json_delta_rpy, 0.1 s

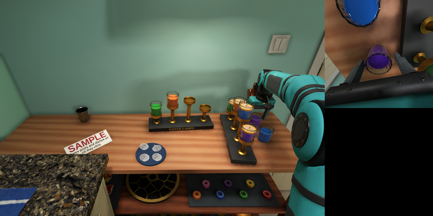R 796 -292 56, 9 -1 -100, 8 100 0, 79. Base. Camera 46 242 609, 85 -5 -53, -8 -100 -2

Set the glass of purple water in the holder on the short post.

{"arm": {"position": {"x": -0.2, "y": 0.3, "z": -0.6}, "rotation": {"roll": 0.1, "pitch": 0.1, "yaw": -0.5}, "grip": 0.49}}
